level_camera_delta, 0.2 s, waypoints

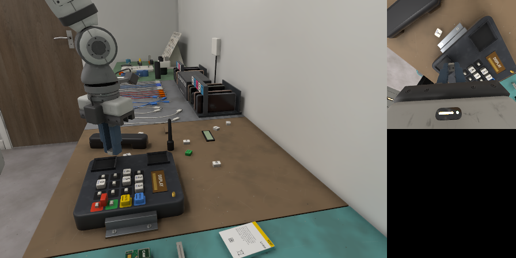R -187 264 497, 1 100 1, 91 0 -41, 15. Base. Camera 339, 0 40 92, 100 0 0

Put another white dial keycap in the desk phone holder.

R495504458498453499495 B500500500
